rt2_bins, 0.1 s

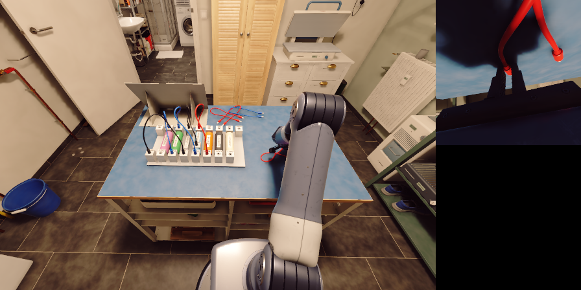R 585 -251 17, 21 -62 -76, 95 33 -1, 13. Base. Camera 21 154 692, 68 1 -74, 2 -100 0

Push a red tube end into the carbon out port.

0 128 128 129 128 127 129 255 128 128 128
